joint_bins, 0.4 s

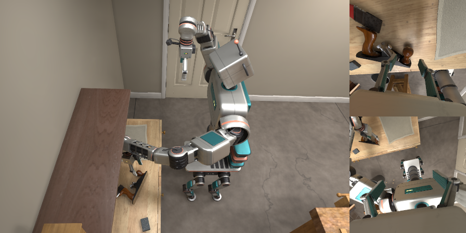R joints 155 -6 -100 48 -100 163 172, 341 35 650, 0 0 -100, 0 -100 0, 144. L joints 97 33 -115 68 -107 106 -23, 603 342 95, -23 9 -97, -34 -94 0, 72. Torso joints 355. Camera 464 1065 1474, -6 -64 -76, -100 3 6

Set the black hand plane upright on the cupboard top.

128 128 129 129 128 128 129 255 111 128 130 126 126 111 135 111 128
